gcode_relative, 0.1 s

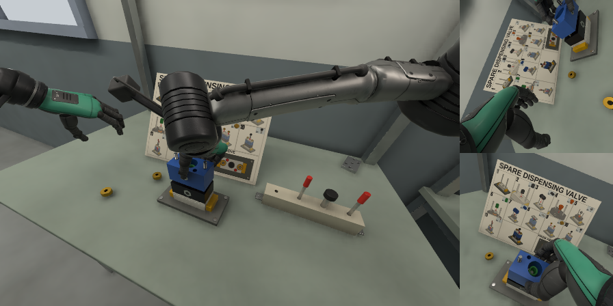R 493 -29 131, 19 25 -95, 82 -58 1, 44, tips 15 15 124, 21 74 125, 3 74 125, -13 74 122, -28 73 110. L 672 208 136, 39 1 -92, -21 97 -8, 70, tips 15 -5 125, 21 -89 126, 4 -89 125, -12 -90 122, -28 -91 109. Base. Head -16 22. Camera 206 -25 376, 77 -25 -59, -26 -96 7

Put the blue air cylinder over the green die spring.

T1 G91 G1 X0.0 Y0.1 Z-1.8 A0.0 B0.0 C0.0 S29.2
T2 G91 G1 X0.0 Y0.0 Z0.0 A0.0 B0.0 C0.0 S69.7
